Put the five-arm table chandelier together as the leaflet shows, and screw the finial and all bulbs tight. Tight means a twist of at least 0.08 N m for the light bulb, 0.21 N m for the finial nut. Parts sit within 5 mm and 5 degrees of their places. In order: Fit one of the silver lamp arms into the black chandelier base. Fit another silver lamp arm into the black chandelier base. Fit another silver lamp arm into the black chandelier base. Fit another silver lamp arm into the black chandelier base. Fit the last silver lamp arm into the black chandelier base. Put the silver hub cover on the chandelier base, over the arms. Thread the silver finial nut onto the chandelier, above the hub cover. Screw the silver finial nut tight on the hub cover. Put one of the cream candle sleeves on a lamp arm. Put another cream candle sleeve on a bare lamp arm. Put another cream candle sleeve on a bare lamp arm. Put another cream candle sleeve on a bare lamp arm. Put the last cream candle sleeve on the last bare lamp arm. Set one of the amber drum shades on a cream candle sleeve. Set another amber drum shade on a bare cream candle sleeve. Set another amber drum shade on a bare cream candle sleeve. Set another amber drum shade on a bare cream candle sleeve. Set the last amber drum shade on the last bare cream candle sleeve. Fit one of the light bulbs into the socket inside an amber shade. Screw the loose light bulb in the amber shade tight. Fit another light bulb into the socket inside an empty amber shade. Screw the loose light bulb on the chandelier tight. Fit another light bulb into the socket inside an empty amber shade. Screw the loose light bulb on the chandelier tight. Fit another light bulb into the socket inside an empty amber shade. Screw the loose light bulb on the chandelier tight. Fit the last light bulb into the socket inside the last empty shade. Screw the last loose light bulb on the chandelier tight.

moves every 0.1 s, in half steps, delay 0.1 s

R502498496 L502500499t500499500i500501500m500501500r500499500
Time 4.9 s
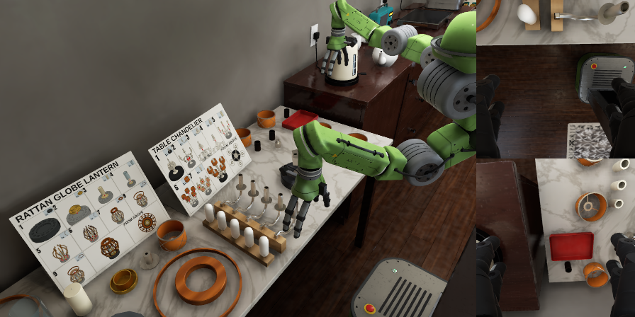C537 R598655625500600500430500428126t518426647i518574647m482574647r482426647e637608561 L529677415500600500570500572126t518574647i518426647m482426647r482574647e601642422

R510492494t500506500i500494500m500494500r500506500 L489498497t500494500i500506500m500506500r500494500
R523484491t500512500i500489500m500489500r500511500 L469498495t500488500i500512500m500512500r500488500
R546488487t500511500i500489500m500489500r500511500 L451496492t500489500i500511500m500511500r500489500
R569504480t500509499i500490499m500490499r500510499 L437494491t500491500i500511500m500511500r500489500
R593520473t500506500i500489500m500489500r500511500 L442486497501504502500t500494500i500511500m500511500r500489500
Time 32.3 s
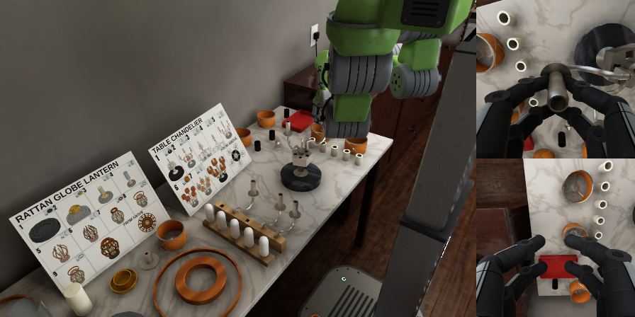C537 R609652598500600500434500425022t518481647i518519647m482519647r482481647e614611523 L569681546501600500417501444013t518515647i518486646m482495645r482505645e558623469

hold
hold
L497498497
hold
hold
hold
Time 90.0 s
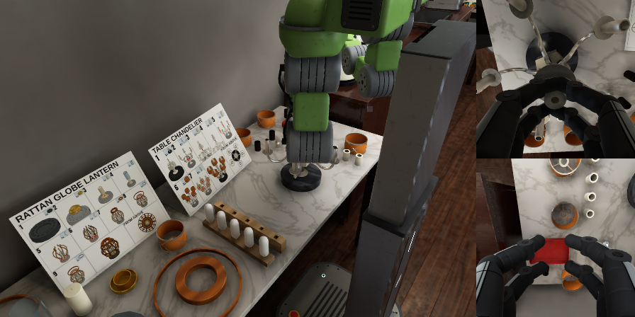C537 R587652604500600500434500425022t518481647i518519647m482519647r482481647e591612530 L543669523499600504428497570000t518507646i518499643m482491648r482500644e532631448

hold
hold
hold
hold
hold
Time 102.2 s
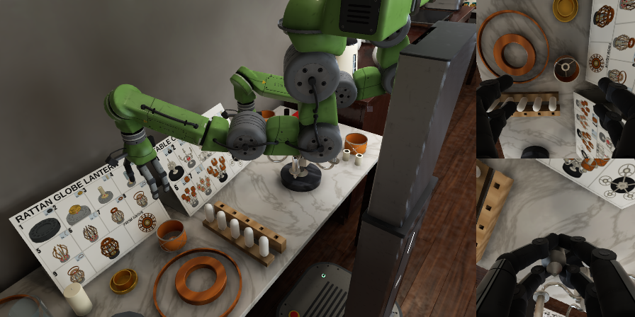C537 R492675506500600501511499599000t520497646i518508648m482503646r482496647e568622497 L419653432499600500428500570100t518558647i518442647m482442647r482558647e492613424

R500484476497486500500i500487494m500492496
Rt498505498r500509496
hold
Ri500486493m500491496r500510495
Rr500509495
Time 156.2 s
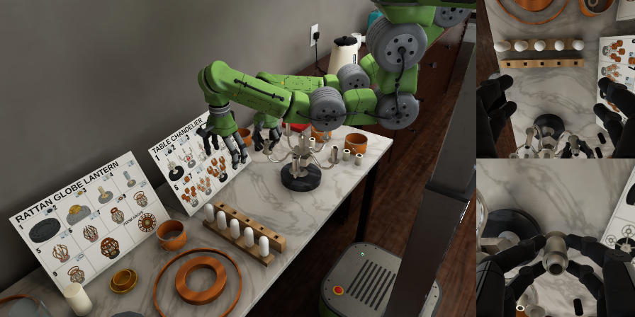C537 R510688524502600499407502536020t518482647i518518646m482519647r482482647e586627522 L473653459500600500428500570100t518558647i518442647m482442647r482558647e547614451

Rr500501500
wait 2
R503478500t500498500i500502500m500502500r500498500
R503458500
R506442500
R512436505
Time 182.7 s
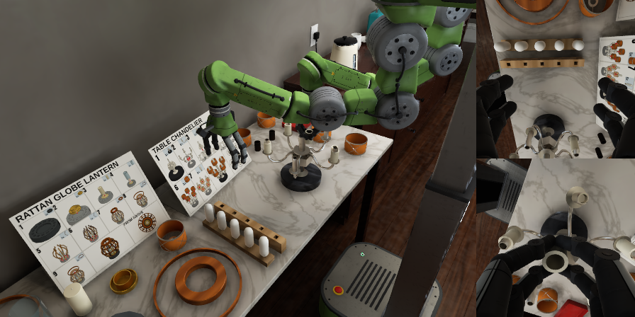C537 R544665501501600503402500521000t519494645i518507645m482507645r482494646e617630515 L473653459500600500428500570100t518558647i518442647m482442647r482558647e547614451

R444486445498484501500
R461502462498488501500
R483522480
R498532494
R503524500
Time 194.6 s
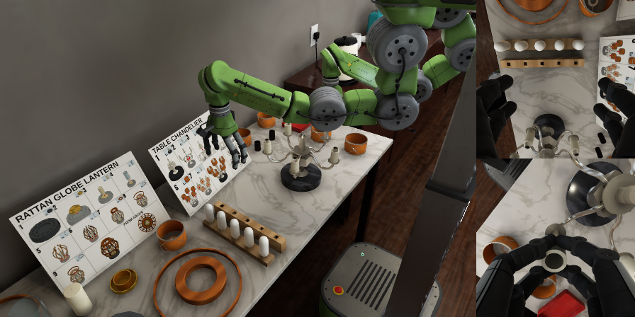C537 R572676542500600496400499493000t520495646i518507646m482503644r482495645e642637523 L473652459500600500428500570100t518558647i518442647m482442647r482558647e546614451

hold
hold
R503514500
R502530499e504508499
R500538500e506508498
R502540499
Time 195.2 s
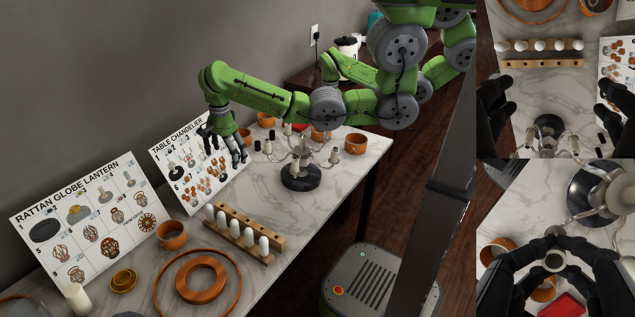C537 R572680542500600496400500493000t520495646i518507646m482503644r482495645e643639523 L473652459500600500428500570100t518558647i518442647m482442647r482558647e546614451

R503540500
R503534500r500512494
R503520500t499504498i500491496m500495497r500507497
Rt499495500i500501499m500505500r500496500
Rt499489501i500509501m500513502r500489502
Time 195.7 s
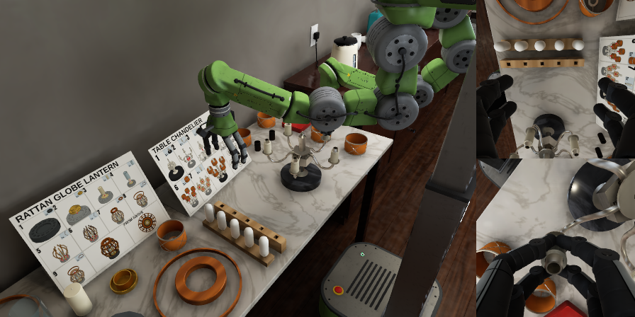C537 R572688542500600496400499493000t520494646i518507646m482504644r482495645e644642522 L473653459500600500428500570100t518558647i518442647m482442647r482558647e546614451

Rt499489501i500510501m500514503r500488502
Rt498491501i500510501m500511502r500488502
Ri500504500m500504501
Rt499500500i500501500r500498500
Rt500502500r500501500
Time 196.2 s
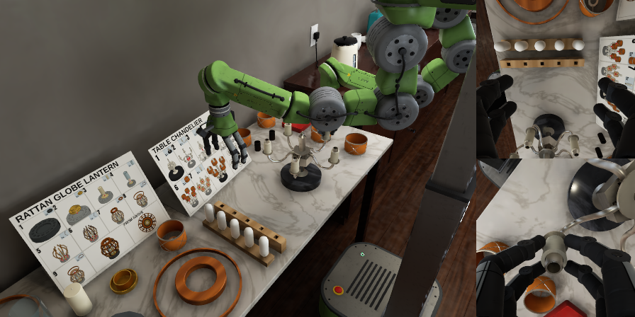C537 R572688542500600496400499493020t518482647i518518647m482518647r482481647e644642522 L473653459500600500428500570100t518558647i518442647m482442647r482558647e546614451

Rt501502500r500502500
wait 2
R503480500t500497500i500502500m500502500r500498500
R503460500t500492500i500508500m500508500r500492500
R501448502t500487500i500513500m500513500r500487500
R501448507t500484500i500517500m500517500r500483500
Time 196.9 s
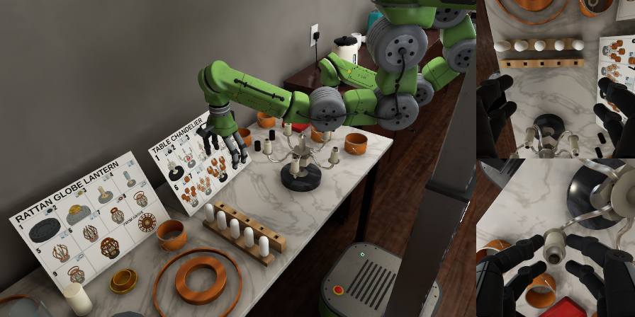C537 R572683542499600496400499493028t519477647i518522647m482522647r482478647e644641522 L473653459500600500428500570100t518558647i518442647m482442647r482558647e546614451

R500464527t500483500i500518500m500518500r500482500e485472508
R494486551t500483500i500518500m500518500r500482500e478476511 Le500500500
R487504576502500499500t500483500i500518500m500518500r500482500
R478518594504500499500t500483500i500518500m500518500r500482500
R460524597m500512499r500488499
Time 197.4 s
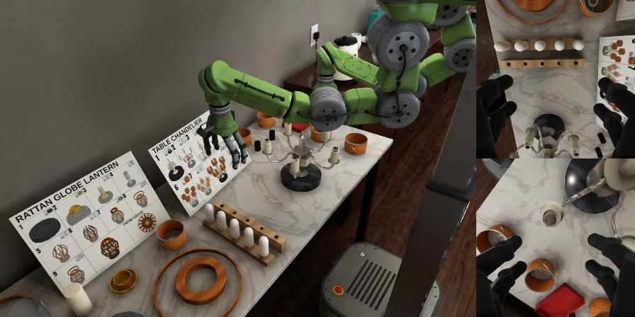C537 R569678555500600496400500493083t519450647i518549647m482549647r482451647e638635525 L473652459500600500428499570100t518558647i518442647m482442647r482558647e546614451

R439526585504500502500
R418528561
R407534539504500502500r500499500
R418548524504500502500
R441560515
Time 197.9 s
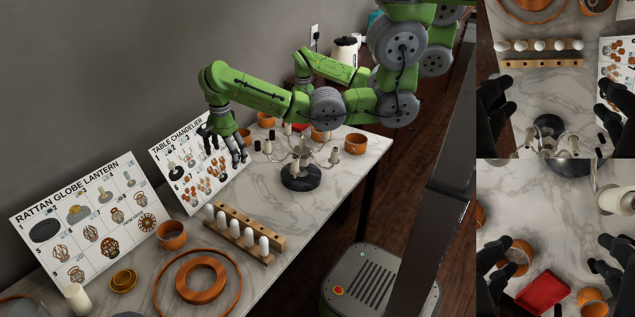C537 R550687573501600498400501493101t519442647i518558647m482558646r482442647e619635537 L473653460500600500428500570100t518558647i518442647m482442647r482558647e547614451

R468558506504500505500
R489544502
R499524498
hold
hold
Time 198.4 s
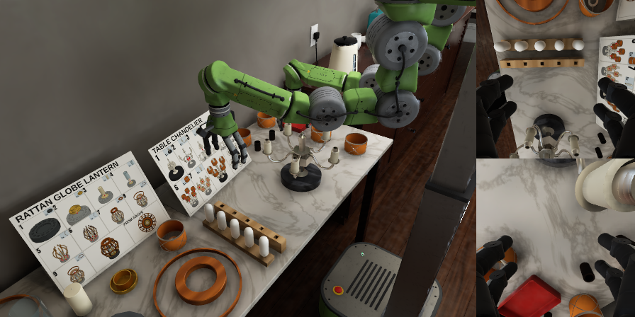C537 R543698575500600500400500493101t519442647i518558647m482558646r482442647e612636539 L473652459500600500428500570100t518558647i518442647m482442647r482558647e547614451

R502500499
R502500499500500500500
hold
B502501500
B510505500
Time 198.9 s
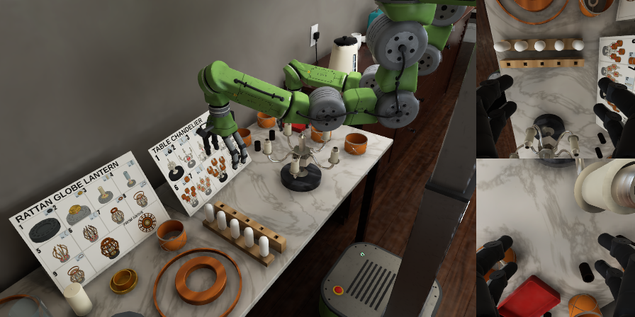C537 R543698574500600500400500493101t519442647i518558647m482558646r482442647e612636539 L473653459500600500428500570100t518558647i518442647m482442647r482558647e547614451

B520510500
B530515500
B538519501
B545522501
B549524501
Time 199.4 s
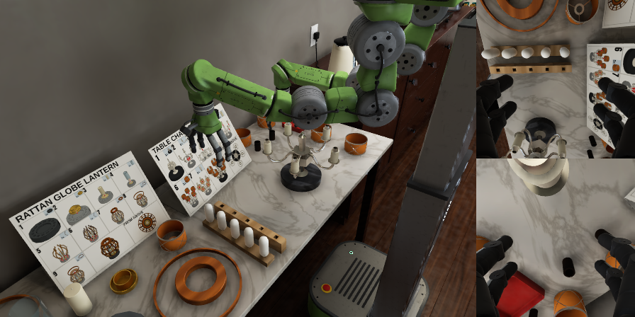C537 R528698578500600500400500493101t519442647i518558647m482558646r482442647e599636543 L459652463499600500428499570100t518558647i518442647m482442647r482558647e534614454

B550525500
B548524501
B543522501
B537519501
B530515500
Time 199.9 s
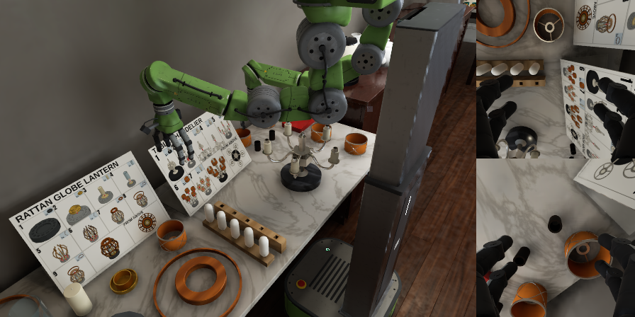C537 R499699585500600500400500492101t519442647i518558647m482558646r482442647e572636550 L430653470500600500428500569100t518558647i518442647m482442647r482558647e506614461

B520510500
B509504500
hold
hold
hold
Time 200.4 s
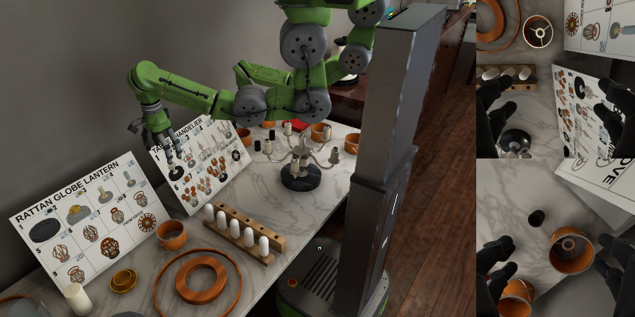C537 R492698587500600500400500492101t519442647i518558647m482558646r482442647e562637552 L423653472500600500428500569100t518558647i518442647m482442647r482558647e497614464

hold
hold
hold
hold
hold
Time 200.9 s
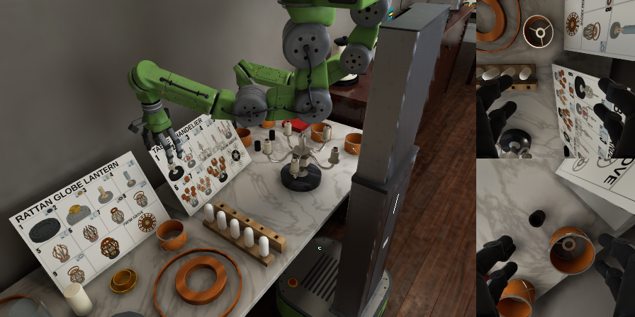C537 R492698587500600500400500492101t519442647i518558647m482558646r482442647e561636553 L422653472500600500428500569100t518558647i518442647m482442647r482558647e496614464

hold
R495508512
R481524530 L503498500
R467540545
R464548550
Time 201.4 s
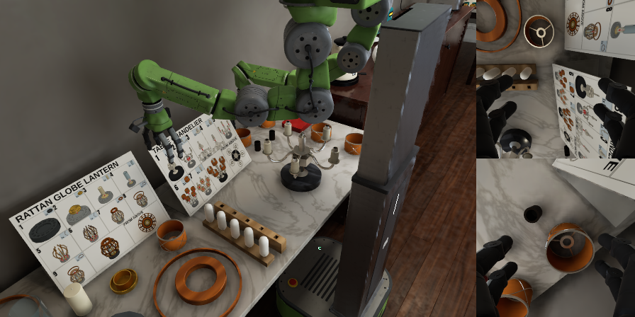C537 R489702591500600500400500492101t519442647i518558647m482558646r482442647e559635555 L423652472499600500428499569100t518558647i518442647m482442647r482558647e496614464

R472548541
R484540524
R498522510
hold
hold
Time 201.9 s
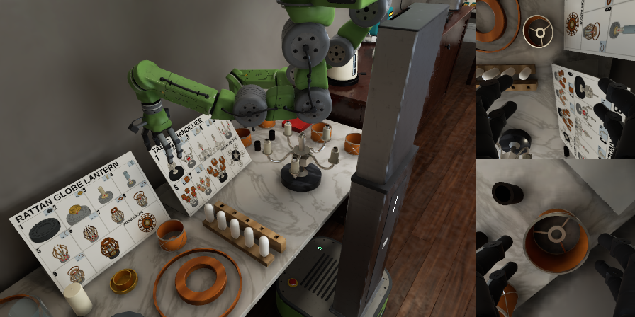C537 R484712599501600500400501492101t519442647i518558647m482558646r482442647e549630562 L423653472500600500428500569100t518558647i518442647m482442647r482558647e497614464

hold
hold
hold
R498500501
R498500501
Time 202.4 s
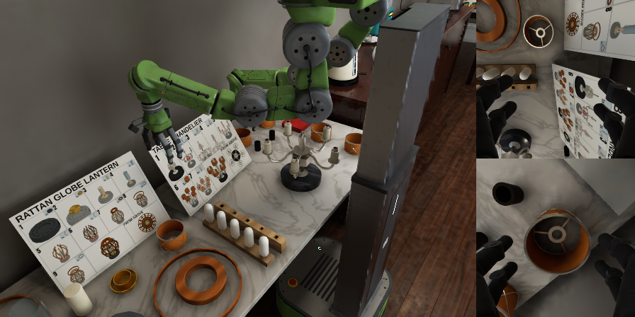C537 R484712599500600500400500492101t519442647i518558647m482558646r482442647e549631562 L423653472500600500428500569100t518558647i518442647m482442647r482558647e496614464

hold
hold
hold
hold
R503516503
R501534504
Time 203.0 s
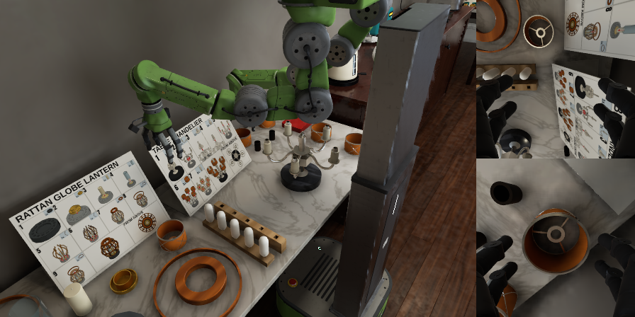C537 R483712599500600500400500492101t519442647i518558647m482558646r482442647e549630562 L423653472500600500428500569100t518558647i518442647m482442647r482558647e496614464

R503540503
R503536500
R503522500
hold
hold
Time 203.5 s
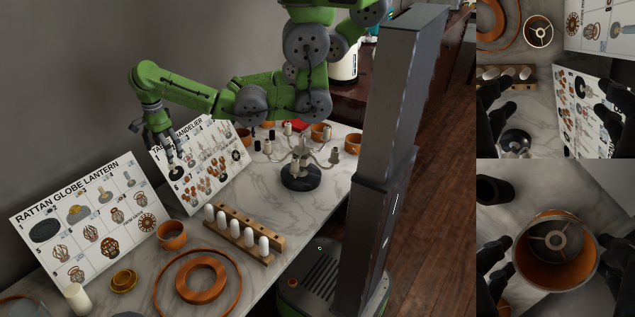C537 R483721599500600500400500492101t519442647i518558647m482558646r482442647e545628564 L423653472500600500428500569100t518558647i518442647m482442647r482558647e496614464

Rt500503500i500498500m500497500r500503500
Rt500505500i500496500m500495500r500505500
Ri500496500m500494500r500505500
Ri500496500m500494500r500505500
Rt500502500i500496500m500494500r500505500
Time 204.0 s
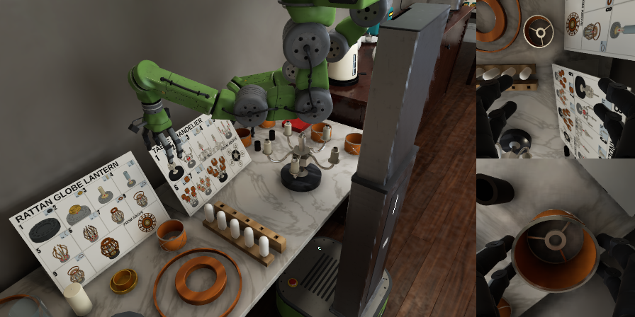C537 R483721599500600500400500492093t519446647i518555647m482553646r482446647e545628564 L423653472500600500428500569100t518558647i518442647m482442647r482558647e496614464

Ri500496500m500494500r500505500
Rt500503500i500496500m500494500r500505500
Rt500504500i500496500m500499500r500501500
Rt500500499i500499500m500499500
Rt500503500i500494500m500492500r500507500
Rt500507500i500489500m500486500r500513500
Rt500511501i500485500m500483500r500517500
Rt500510500
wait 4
R506496498
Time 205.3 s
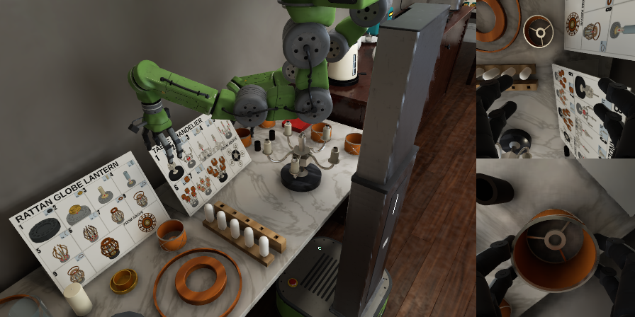C537 R483721600500600500400500492084t519449647i518549647m482548647r482451647e545628564 L423653472500600500428500569100t518558647i518442647m482442647r482558647e496614464

hold
hold
hold
hold
R504478499
R504456499
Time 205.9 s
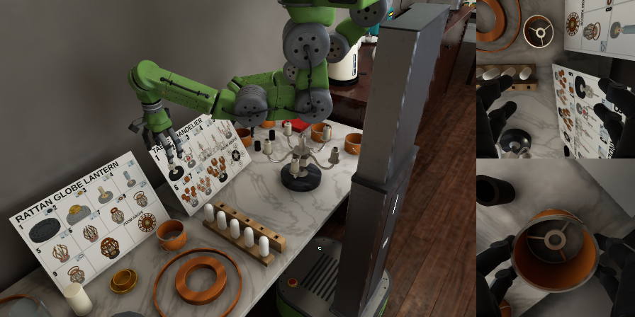C537 R483721599500600500400500492084t519449647i518549647m482548647r482451647e546628564 L423653472500600500428500569100t518558647i518442647m482442647r482558647e496614464

R510430499
R519412497
R532412494
R545420490
R551434477
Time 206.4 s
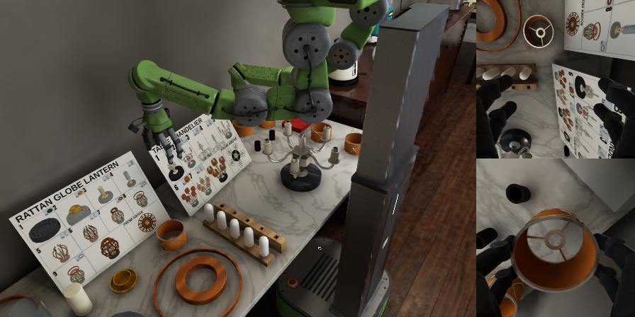C537 R486703599499600501400499492084t519449647i518549647m482548647r482451647e554633560 L423653472500600500428500569100t518558647i518442647m482442647r482558647e496614464

R550446457
R542450429
R536444405
R530444392499500496500
R526446387
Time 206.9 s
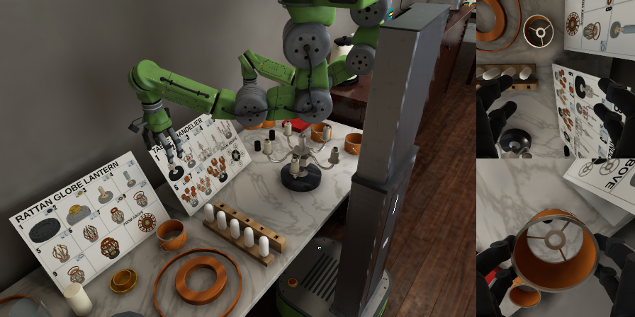C537 R498687584499600501400499492084t519449647i518549647m482548647r482451647e567637549 L423653472500600500428500569100t518558647i518442647m482442647r482558647e496614464

R523446387
R524446384
R524446384
R525448385497500497500
R525448388
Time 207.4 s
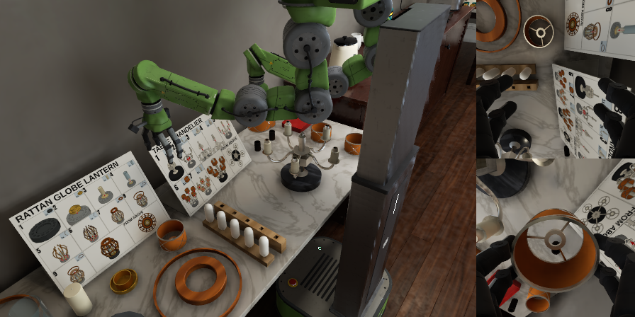C537 R504672554500600501400500492084t519449647i518549647m482548647r482451647e576634539 L423653472500600500428500569100t518558647i518442647m482442647r482558647e496614464

R523452392
R521466408
R517486425
R512510450
R507524475
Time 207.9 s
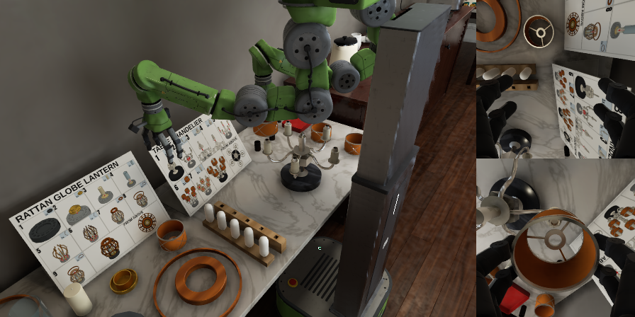C537 R509662528501600501400501493084t519449647i518549647m482548647r482451647e581627533 L423653472500600500428500569100t518558647i518442647m482442647r482558647e496614464

R505518490499500498500
R503506497
hold
hold
R503502500498500501500
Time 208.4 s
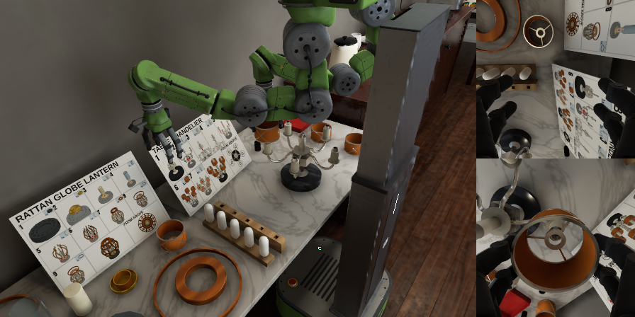C537 R510666524502600500400502493084t519449647i518549647m482548647r482451647e581630532 L423653472500600500428500569100t518558647i518442647m482442647r482558647e496614464

R503508500
R503516500
R504522502e504510502
R504524502e506506500
R504522499e506506500
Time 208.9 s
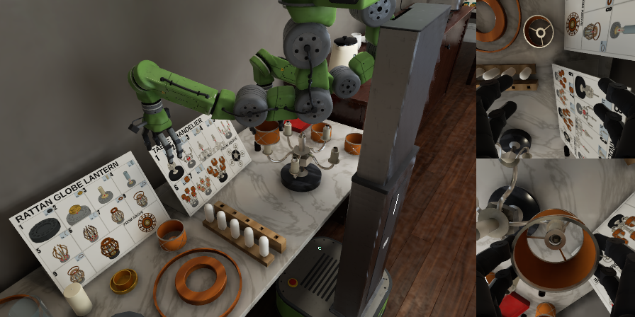C537 R510669524501600499400501493084t519449647i518549647m482548647r482451647e581632533 L423653472500600500428500569100t518558647i518442647m482442647r482558647e496614464

R504514499
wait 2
Rt499507501i500489500m500488500r500511500
Rt500502500i500496500m500496500r500504500
Rt500499500i500501500m500501500r500499500
Rt500499500i500501500m500501500r500499500
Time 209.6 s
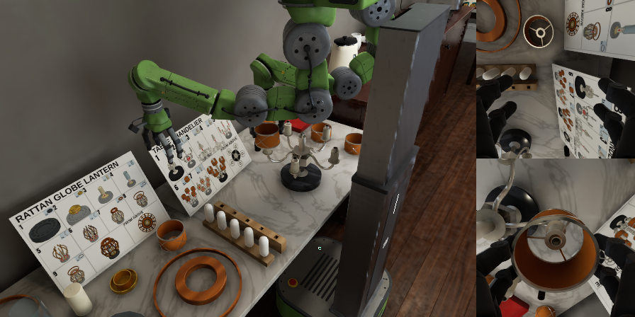C537 R510672524501600500400501493085t519449647i518550647m482549647r482451647e582633533 L423653472500600500428500569100t518558647i518442647m482442647r482558647e496614464

Rt500498500i500502500m500501500r500498500
Rt500498500i500502500m500502500r500498500
Rt500495500i500505500m500507500r500495500
Rt500496500r500495500
Rt500498500m500504500
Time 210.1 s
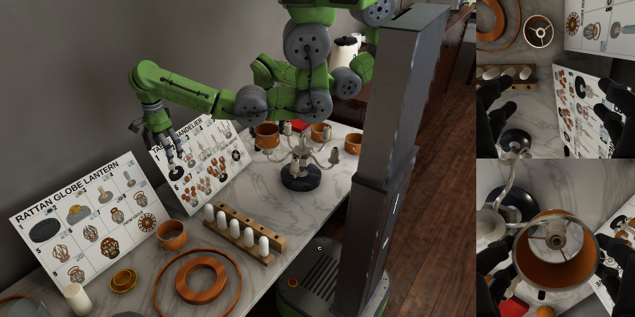C537 R510672524501600500400501493093t519445647i518554647m482553647r482447647e582633533 L423653472500600500428500569100t518558647i518442647m482442647r482558647e496614464

Ri500501500
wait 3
R503480500t500498500i500502500m500502500r500498500
R503460500
R502448506r500498500
R503448516
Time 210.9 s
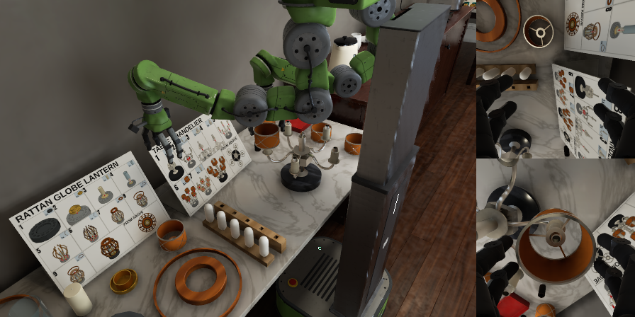C537 R510668524501600499400501493100t519442647i518558647m482558647r482443647e582631533 L423653472500600500428500569100t518558647i518442647m482442647r482558647e496614464

R506470540
R505496564
R505522588e509492516 Le500502500
R504540605
R505550615
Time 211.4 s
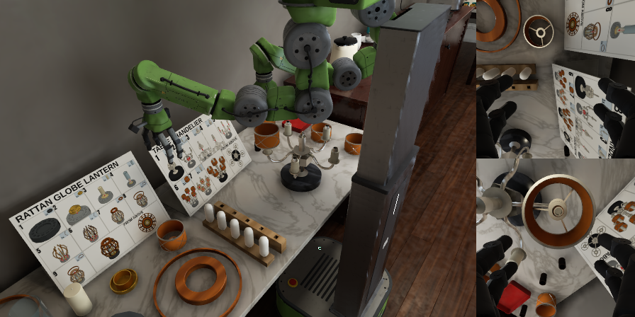C537 R510664537501600499400501492101t519441647i518558647m482558647r482442647e583625535 L423653472500600500428500569100t518558647i518442647m482442647r482558647e496614464

R506552617
R506552617
R507554618
R506554619
R506554619503500503500
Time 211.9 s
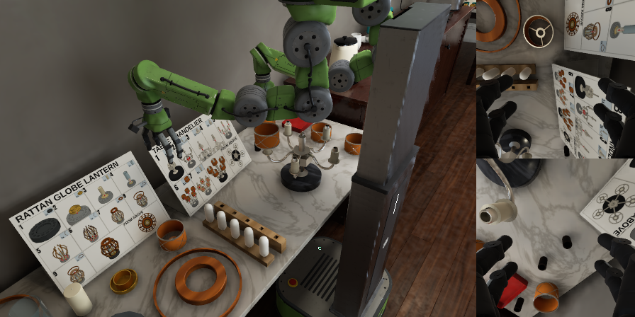C537 R511678569502600498400502493101t519441647i518558647m482558647r482442647e580630541 L423653472500600500428500569100t518558647i518442647m482442647r482558647e496614464

R505552618
R506552617
R506552619
R506552617
R504546608
